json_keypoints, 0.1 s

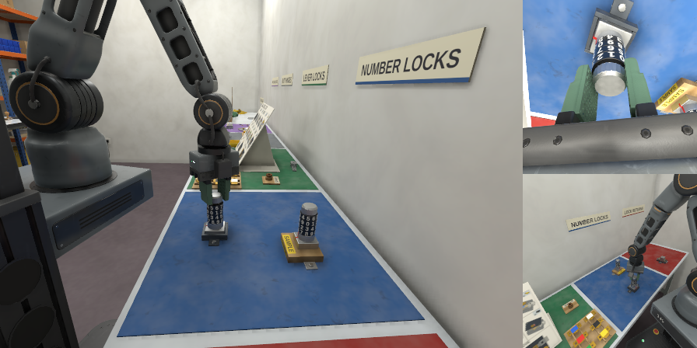R 122 -303 102, 0 1 -100, 76 -65 0, 31. Base. Camera -374 -503 338, 93 18 -32, 20 -98 5
{"arm": {"points": [121.5, -303.6, 221.6, 102.7, -286.1, 101.6, 141.4, -319.5, 101.6]}, "base": [0.0, 0.0, 0.000]}

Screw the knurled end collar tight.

{"arm": {"points": [121.9, -303.7, 221.5, 118.9, -293.3, 101.6, 125.1, -312.3, 101.4]}}
